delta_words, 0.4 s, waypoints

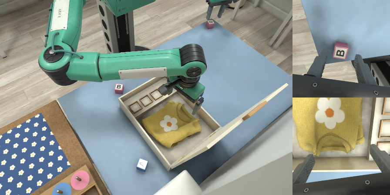R 133 624 374, 3 100 -2, -69 3 72, 108. L 343 640 880, 0 100 0, -96 0 -27, 52. Camera 1474, 1 85 53, 100 -1 0

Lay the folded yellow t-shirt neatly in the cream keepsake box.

R right 4 down 65 near 4 tipnear 1 ccw 2 L right 0
